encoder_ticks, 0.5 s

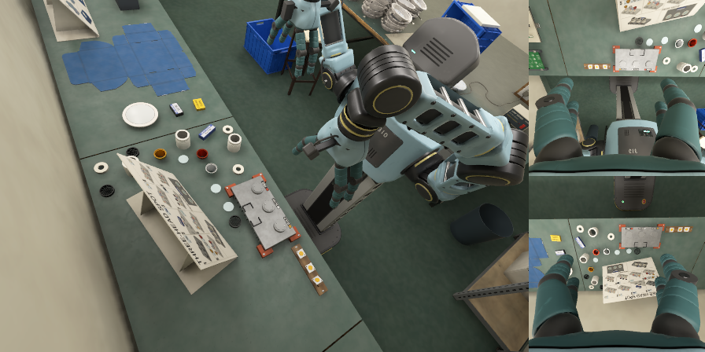R joints -17 147 60 81 -35 115 134, 367 -197 573, 0 0 -100, 0 100 0, 112, tips 19 -66 131, 19 66 131, -19 66 131, -19 -66 131. L joints 150 7 -133 54 -27 107 -57, 474 106 538, -1 0 -100, 0 -100 0, 112, tips 19 66 131, 19 -66 131, -19 -66 131, -19 66 131. Torso joints 730. Base. Camera 782 243 944, -40 -36 -84, -85 49 19
1851,3716,2727,2966,1648,3358,3567,112,19,-66,131,19,66,131,-19,66,131,-19,-66,131,3759,2131,538,2667,1738,3268,1400,112,19,66,131,19,-66,131,-19,-66,131,-19,66,131,730,0,0,2048

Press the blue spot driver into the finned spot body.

1853,3716,2727,2966,1648,3359,3568,112,19,-66,131,19,66,131,-19,66,131,-19,-66,131,3761,2132,539,2669,1738,3268,1400,112,19,66,131,19,-66,131,-19,-66,131,-19,66,131,730,0,0,2048
